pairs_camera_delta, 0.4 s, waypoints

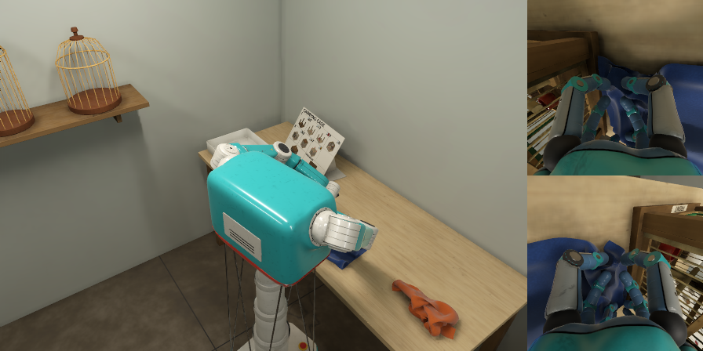R 164 222 1923, -31 34 89, 27 -86 42, 24, tips 0 -21 120, 19 0 120, 0 17 119, -17 0 119. L 253 174 1982, -24 49 84, 94 33 7, 25, tips 0 20 121, 17 0 120, 0 -18 120, -19 0 120. Base. Camera 1353, -2 -81 -59

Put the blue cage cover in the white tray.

R: position x=+8 y=-5 z=-23 rotation rx=-3.7 ry=+0.8 rz=-3.4 grip=+17 thumb thumb_x=+0 thumb_y=-7 thumb_z=+3 index index_x=+9 index_y=+0 index_z=+4 middle middle_x=+0 middle_y=+10 middle_z=+4 ring ring_x=-11 ring_y=+0 ring_z=+4 | L: position x=+6 y=-9 z=-16 rotation rx=-2.2 ry=-0.2 rz=-2.2 grip=+16 thumb thumb_x=+0 thumb_y=+7 thumb_z=+2 index index_x=+10 index_y=+0 index_z=+3 middle middle_x=+0 middle_y=-9 middle_z=+3 ring ring_x=-8 ring_y=+0 ring_z=+3 | base forward=+0 left=+0 turn_left=+0.0
